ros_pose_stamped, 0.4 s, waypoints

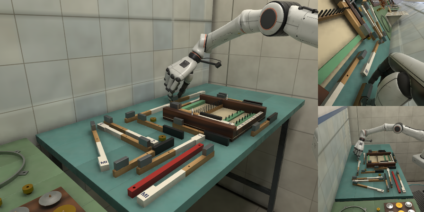R 717 -418 42, 35 -14 -93, 37 93 0, 24, tips 21 34 177, 22 97 179, 9 62 105, -14 57 94, -31 55 85. Base. Camera 341 605 350, 39 -86 -31, -91 -41 -1
pose: {position: {x: 0.7168, y: -0.4181, z: 0.0421}, orientation: {x: 0.185, y: 0.964, z: -0.038, w: 0.186}}
gripper: {position: 0.0239}
thumb: {thumb_x: 0.0214, thumb_y: 0.0339, thumb_z: 0.1767}
index: {index_x: 0.0219, index_y: 0.0966, index_z: 0.1787}
middle: {middle_x: 0.0088, middle_y: 0.0616, middle_z: 0.1054}
ring: {ring_x: -0.0137, ring_y: 0.0568, ring_z: 0.0935}
little: {little_x: -0.0305, little_y: 0.0553, little_z: 0.0848}
base: {forward: 0.0000, left: 0.0000, turn_left: 0.000}

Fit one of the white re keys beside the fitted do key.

pose: {position: {x: 0.7167, y: -0.4182, z: 0.0424}, orientation: {x: 0.185, y: 0.964, z: -0.038, w: 0.186}}
gripper: {position: 0.0057}
thumb: {thumb_x: 0.0214, thumb_y: 0.0404, thumb_z: 0.1760}
index: {index_x: 0.0218, index_y: 0.0866, index_z: 0.1770}
middle: {middle_x: 0.0088, middle_y: 0.0611, middle_z: 0.1014}
ring: {ring_x: -0.0137, ring_y: 0.0573, ring_z: 0.0900}
little: {little_x: -0.0295, little_y: 0.0563, little_z: 0.0812}
